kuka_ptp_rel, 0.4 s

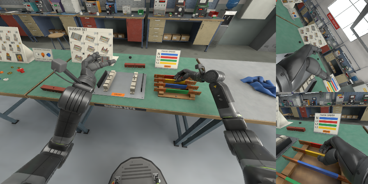R joints 39 40 -9 86 -116 62 -154, 614 -313 54, 20 62 -76, 98 -18 10, 14, tips 15 32 124, 21 61 126, 4 61 125, -12 62 122, -28 63 109. L joints 37 21 -25 137 -8 -73 128, 515 117 279, 74 -67 8, -67 -74 6, 96, tips 15 12 123, 21 -106 124, 4 -106 125, -13 -107 122, -28 -104 102. Torso joints 242. Base. Camera 118 -6 479, 67 -4 -74, -6 -100 0

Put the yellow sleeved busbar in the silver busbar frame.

R: PTP_REL {A1 -0.82, A2 -0.15, A3 -0.10, A4 -0.38, A5 0.14, A6 -1.01, A7 -0.69}
R: GRIP(0.0)
R: SET_thumb({thumb_x 0.1, thumb_y 5.5, thumb_z 0.1})
R: SET_index({index_x 0.0, index_y -4.2, index_z 0.3})
R: SET_middle({middle_x 0.0, middle_y -5.9, middle_z 0.1})
R: SET_ring({ring_x 0.0, ring_y -5.8, ring_z 0.1})
R: SET_little({little_x -0.2, little_y -5.9, little_z 0.0})
